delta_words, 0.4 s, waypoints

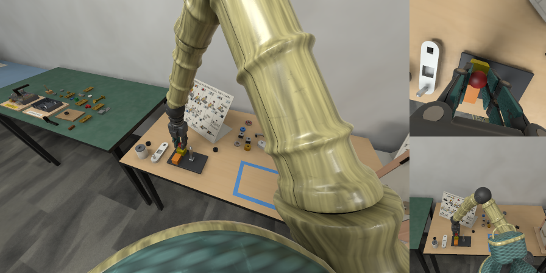R -129 610 554, -1 100 1, 94 1 -35, 29. Base. Head -16 45. Camera 699, 0 71 71, 100 0 0

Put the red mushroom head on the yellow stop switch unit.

R down 10 tipaway 0 close 10 B501500500 E501500
